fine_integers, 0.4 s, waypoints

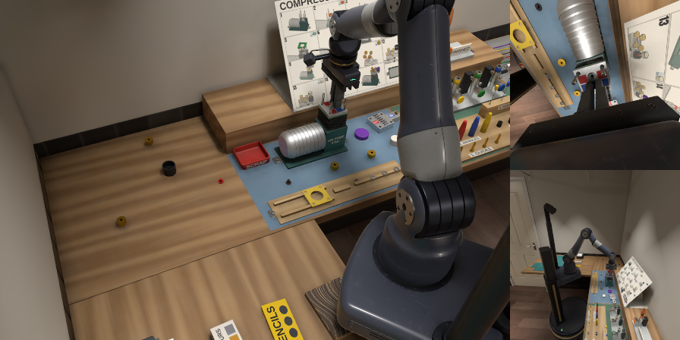R 372 -370 153, 0 0 -100, 77 -63 0, 6. Base. Camera 79 685 964, 32 -63 -71, -89 -46 1
37215,-37014,15326,28353,13458,-1,610,0,0,0

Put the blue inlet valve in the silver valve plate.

37147,-37009,15238,28300,13435,85,2110,-9,-8,0
